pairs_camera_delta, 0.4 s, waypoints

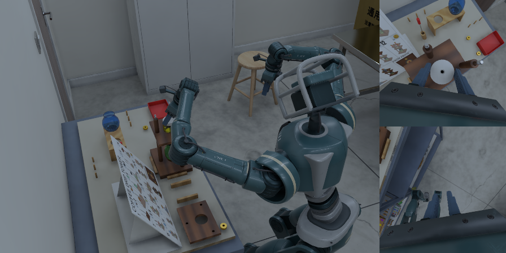R 340 -159 1752, -10 73 68, 47 -57 68, 21. L -87 -35 1661, -40 56 72, 45 -56 69, 57. Base. Camera 1252, -5 -79 -61

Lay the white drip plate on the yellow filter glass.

R: position x=+0 y=+0 z=+0 | L: position x=+0 y=+7 z=+5 grip=-3 | base forward=+0 left=+0 turn_left=+0.0
